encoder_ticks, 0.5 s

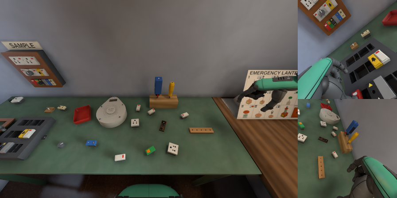R joints 42 103 -38 103 128 -63 -53, 412 -424 237, -2 -1 -100, 64 77 -2, 43, tips 15 7 125, 15 87 125, 6 44 74, -10 40 66, -22 39 59. L joints 90 97 -116 55 161 -41 -78, 346 737 75, 14 0 -99, -99 -2 -14, 39, tips 14 -10 125, 15 -85 125, 6 -44 74, -10 -40 66, -22 -39 59. Torso joints 260. Base. Head 0 38. Camera 132 -2 537, 72 0 -70, 0 -100 0
2523,3220,1617,3221,3508,1335,1443,43,15,7,125,15,87,125,6,44,74,-10,40,66,-22,39,59,3067,3150,725,2677,3879,1581,1161,39,14,-10,125,15,-85,125,6,-44,74,-10,-40,66,-22,-39,59,260,0,0,2048,2049,2479

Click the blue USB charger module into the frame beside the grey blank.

2523,3218,1619,3221,3506,1334,1445,44,15,7,125,15,87,125,6,44,74,-10,40,66,-21,39,59,3033,3233,944,2763,3641,1513,1342,43,15,-7,125,16,-86,125,6,-44,74,-10,-40,66,-22,-39,59,260,0,0,2048,2048,2479
